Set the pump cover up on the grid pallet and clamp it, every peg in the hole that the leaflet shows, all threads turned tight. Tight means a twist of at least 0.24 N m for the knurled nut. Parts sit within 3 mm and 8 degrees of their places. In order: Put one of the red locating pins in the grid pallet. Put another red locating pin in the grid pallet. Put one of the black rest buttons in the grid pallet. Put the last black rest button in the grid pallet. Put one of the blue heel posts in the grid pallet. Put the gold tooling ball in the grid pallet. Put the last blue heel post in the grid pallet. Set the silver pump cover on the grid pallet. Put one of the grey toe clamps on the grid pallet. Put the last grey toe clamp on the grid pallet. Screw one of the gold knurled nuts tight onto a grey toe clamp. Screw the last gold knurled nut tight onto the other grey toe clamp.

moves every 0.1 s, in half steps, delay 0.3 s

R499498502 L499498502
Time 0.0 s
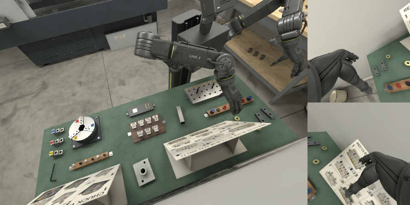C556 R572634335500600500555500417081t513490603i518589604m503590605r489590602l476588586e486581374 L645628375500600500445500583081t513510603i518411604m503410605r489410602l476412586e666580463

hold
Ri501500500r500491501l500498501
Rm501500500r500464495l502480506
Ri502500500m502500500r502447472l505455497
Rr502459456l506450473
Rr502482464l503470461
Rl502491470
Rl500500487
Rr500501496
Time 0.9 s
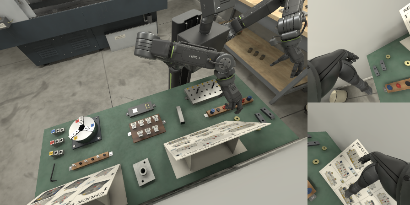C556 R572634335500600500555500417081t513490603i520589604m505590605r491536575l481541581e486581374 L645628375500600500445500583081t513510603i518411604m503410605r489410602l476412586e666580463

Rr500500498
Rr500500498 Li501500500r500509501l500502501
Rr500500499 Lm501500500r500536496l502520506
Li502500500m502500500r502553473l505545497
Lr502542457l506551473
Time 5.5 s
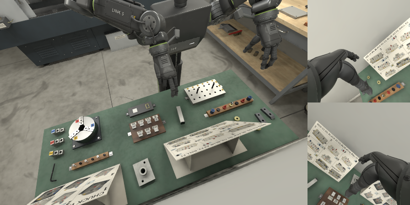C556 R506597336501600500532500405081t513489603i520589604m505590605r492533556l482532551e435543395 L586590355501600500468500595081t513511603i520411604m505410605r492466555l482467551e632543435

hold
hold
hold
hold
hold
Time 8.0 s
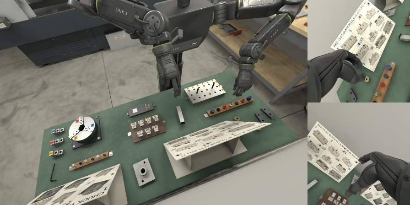C556 R508597335500600500532500405081t513489603i520589604m505590605r492533556l482532551e434544395 L595652364500600500520500598018t513474603i520444604m505444604r492466554l482467549e652580433

L510614516498528500500e500568498
L507590511498520500500
L501560506
L500530502500504500500
L499512502
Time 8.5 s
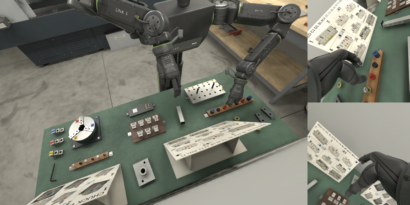C556 R508597335500600500532500405081t513489603i520589604m505590605r492533556l482532551e434544395 L598681367500600500543500590031t512482604i520439605m505438605r492466555l482467550e654599433

hold
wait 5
L499496502
hold
hold
hold
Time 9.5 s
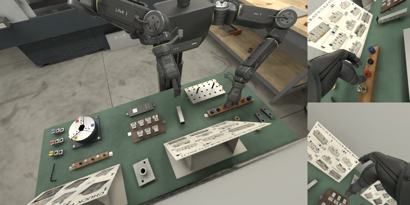C556 R508597335500600500532500405081t513489603i520589604m505590605r492533556l482532551e434544395 L598685368500600500544500590031t512482604i520439605m505438605r492466555l482467550e654601433

L502512500
L504526499
L504538499
L500544502
L500542502
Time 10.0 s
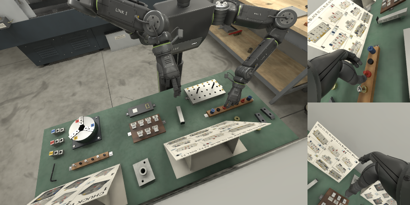C556 R508597335500600500532500405081t513489603i520589604m505590605r492533556l482532551e434544395 L598687367500600500544500590031t512482604i520439605m505438605r492466555l482467550e653602432

L499536502
L499522502
hold
hold
hold
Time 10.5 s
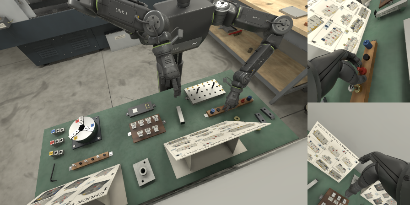C556 R508597335500600500532500405081t513489603i520589604m505590605r492533556l482532551e434544395 L598695367500600501544500590031t512482604i520439605m505438605r492466555l482467550e652608431

L500500502t500497500i500503500m500503500
L500502502t500495500i500505500m500505500
Li500505500m500505500
Lt500496500i500505500m500505500
Lt500496500i500506500m500505500
Li500506500m500505500
Lt500501500i500507500m500505500
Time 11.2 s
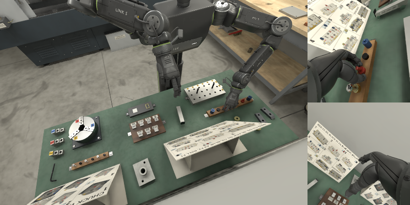C556 R508597335500600500532500405081t513489603i520589604m505590605r492533556l482532551e434544395 L598696367500600500544500590022t513478604i520443605m505443605r492466555l482467550e652609431

Lt500498499i499503499m500501499
Lt501492498i499504498m500502498r500500499l500500499
L501500504t501486497i499505498m500503498r500500497l500500498
L500490502i499506498m500505498
L500476502i499507498l501500498
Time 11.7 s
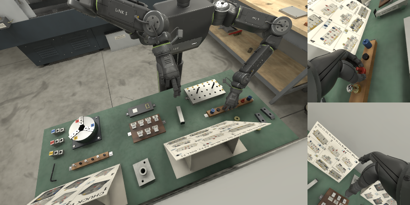C556 R508597335500600500532500405081t513489603i520589604m505590605r492533556l482532551e434544395 L598696367500600500544500590018t513477604i520447606m505448605r492466555l482467550e652609431

L499460502t501489497m500506498r500500498l501500498
L495450505500504500500r500500498
L474450527500524500500i498507498r500500498l500500498
L451454551500544500500e504458501
L431464571500560500500r500500498l500500498e502474501
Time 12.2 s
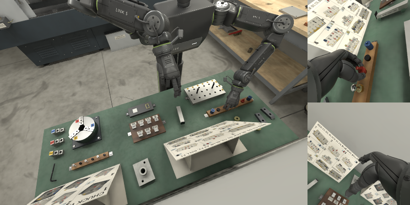C556 R508597335500600500532500405081t513489603i520589604m505590605r492533556l482532551e434544395 L598690367500600500545500589015t513475604i521447606m506447605r492466552l483467547e653605432

L421476579500566500500e502488500
L417486582500568500500e496504491
L417492582500568500500r500499498l500499499e495512487
L422506577500564502500e488524478
L430522569500558502500e484526467
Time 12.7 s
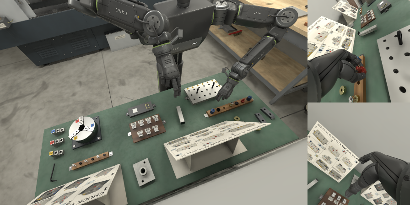C556 R508597335500600500532500405081t513489603i520589604m505590605r492533556l482532551e434544395 L587683379501600500573500568015t513475604i520447606m506448605r492467549l482467545e654600433

L452534547500540502500e481526465
L475536525e486522475
L492526508e493514487
Le494508493
L499502504500502500500
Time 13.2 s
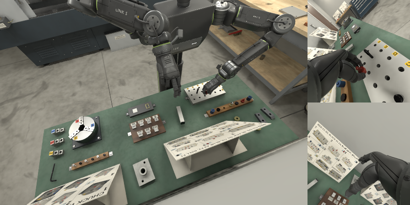C556 R508597335500600500532500405081t513489603i520589604m505590605r492533556l482532551e435543395 L572688393500600500594500533015t513475604i520447606m506448605r492466548l482466544e651606428

hold
L499498502
hold
L500500500
L502500500
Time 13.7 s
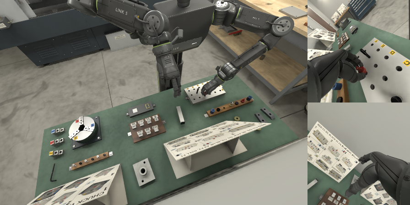C556 R508597335500600500532500405081t513489603i520589604m505590605r492533556l482532551e435543395 L572689393500600500595500532015t513475604i520447606m506448605r492466548l482466544e651606427

L503500497
L501504498
L500508500
L500510502
hold
L500506502
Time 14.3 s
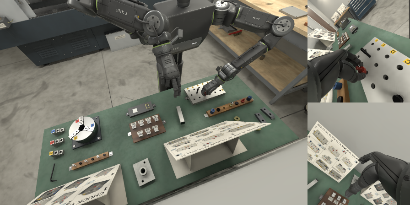C556 R508597335500600500532500405081t513489603i520589604m505590605r492533556l482532551e435543395 L572690392500600500595500532015t513475604i520447606m506448605r492466548l482466544e650606427

hold
L499506502
L499508502
L500510502
L500512502
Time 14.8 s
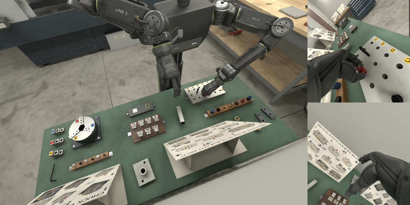C556 R508597335500600500532500405081t513489603i520589604m505590605r492533556l482532551e435543395 L572691392500600500595500532015t513475604i520447606m506448605r492466548l482466544e650607426

L500512502
L499510502
L498506500
hold
L500498502
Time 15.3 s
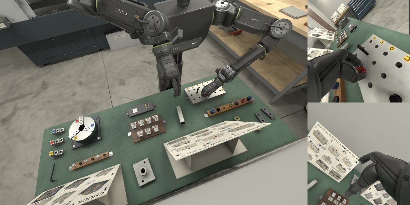C556 R508597335500600500532500405081t513489603i520589604m505590605r492533556l482532551e435543395 L573694393500600500595500532015t513475604i520447606m506448605r492466548l482466544e650609426

hold
hold
hold
hold
Lt500488496i499506498m499504498r500499499l500499499
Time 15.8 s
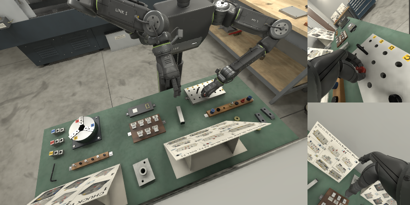C556 R508597335500600500532500405081t513489603i520589604m505590605r492533556l482532551e435543395 L573694393500600500595500532015t513475604i520447606m506448605r492466548l482466544e650609426

L498500500t500492498i500504499m499503499r500499500
L498498500t500498500i500501500m500501500r500500501l500500501
Lt500501500i500499500m501500500r500501500l500501501
L499496502t500501500i499499500m501499500
L500490502t500502500i499498500m500498500
L500470502t500502500i500498500m500497500
